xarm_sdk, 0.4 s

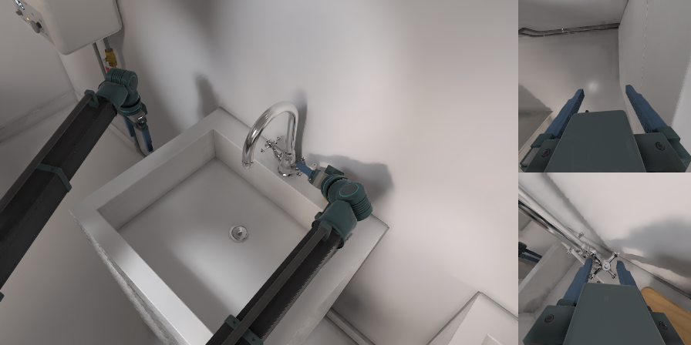R 1004 70 203, 37 75 -55, 54 -66 -53, 46. L 796 571 95, 0 0 -100, 0 -100 0, 80. Camera 422 -273 1048, 45 41 -79, 69 -73 2
right.set_servo_cartesian([1003.9, 69.7, 202.6, -136.2, -40.6, 7.6])
right.set_gripper_position(486)
left.set_servo_cartesian([796.4, 570.7, 94.8, 180.0, 0.0, 0.0])
left.set_gripper_position(850)

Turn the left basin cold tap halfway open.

right.set_servo_cartesian([1006.2, 79.3, 194.4, -140.0, -40.8, 8.2])
left.set_servo_cartesian([796.5, 570.7, 95.0, 180.0, 0.1, 0.0])
